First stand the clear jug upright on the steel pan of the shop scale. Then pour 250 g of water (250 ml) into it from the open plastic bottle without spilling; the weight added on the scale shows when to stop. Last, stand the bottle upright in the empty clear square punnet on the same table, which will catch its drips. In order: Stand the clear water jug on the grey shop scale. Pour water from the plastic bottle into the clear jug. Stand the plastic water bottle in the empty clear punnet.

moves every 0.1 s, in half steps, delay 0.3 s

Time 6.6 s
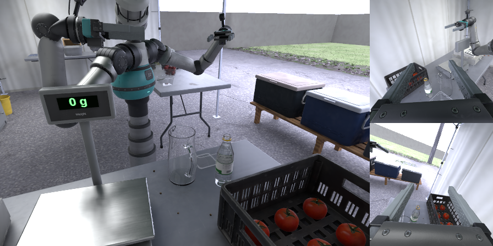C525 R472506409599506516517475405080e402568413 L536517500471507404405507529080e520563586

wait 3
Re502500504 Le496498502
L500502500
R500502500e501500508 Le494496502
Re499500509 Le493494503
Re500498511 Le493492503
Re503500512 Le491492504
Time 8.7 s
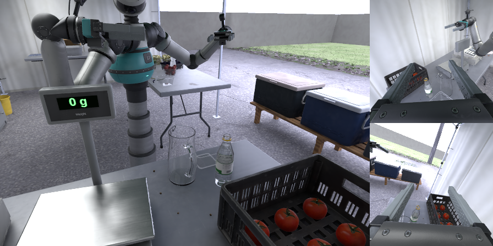C525 R472507409599506516517475405080e404564425 L536517501471507404405507529080e511555589

Re504484531 Le484476502
Re504482531 Le483476501
R500500500e504480531 Le483476501
Re504478531 Le483474501
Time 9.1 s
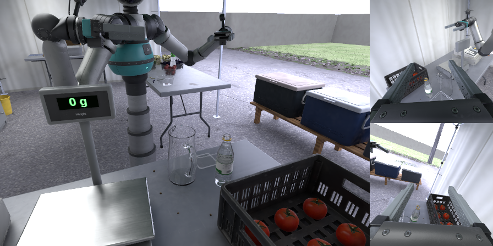C525 R472507409599506516517475405080e405562431 L536517500471507404405507529080e507550590

Re504478531 Le483474501
Re504476531 Le485474500
Re503476529 Le484474498
R500498500e503474529 Le486472497
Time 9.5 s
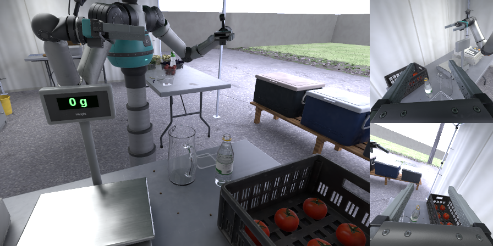C525 R472507409599506516517475405080e406557438 L536517500471507404405507529080e504545590

Re505472528 Le486472497
Re505472528 Le486470497
Re503470527 Le486470497
R500500500e503470527 Le488470496
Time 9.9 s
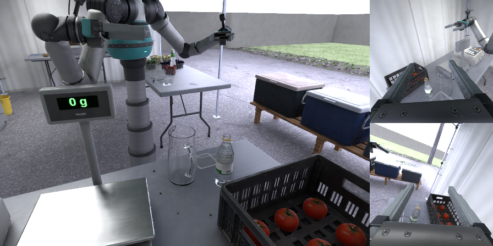C525 R472507409599506516517475405080e407552445 L536517500471507404405507529080e500539590

Re504470524 Le488470496
R499500498e506468524 Le490470496
R499500498500500500500e505466522 Le490468496
R500498500e503466523 Le489468494
